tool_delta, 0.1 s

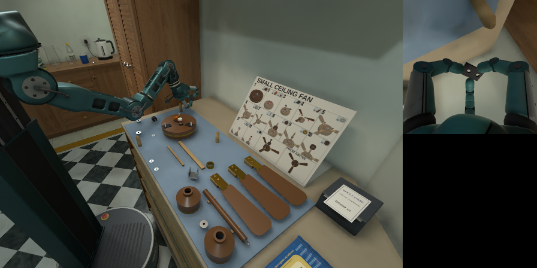R -63 469 1003, 48 67 56, 5 -66 75, 30, tips 0 -21 135, 21 12 136, -21 12 137. Base. Camera 566, -1 58 81, 100 2 0

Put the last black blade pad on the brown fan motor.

R490503495493482538485t500502499i493496496m508496495 B500500500
